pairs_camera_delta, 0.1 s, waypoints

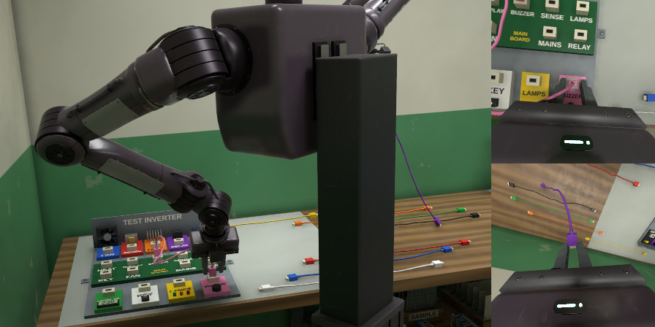R 365 -197 1652, 5 97 23, -84 16 -52, 17. L -80 257 1326, -7 75 66, 98 -9 20, 28. Base. Camera 1442, -5 -97 -23

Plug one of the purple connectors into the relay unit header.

R: position x=-3 y=-44 z=-13 rotation rx=-0.4 ry=+7.2 rz=+2.3 grip=-17 | L: position x=+0 y=-3 z=-2 rotation rx=-0.6 ry=+0.1 rz=-0.3 | base forward=+0 left=+0 turn_left=+0.0
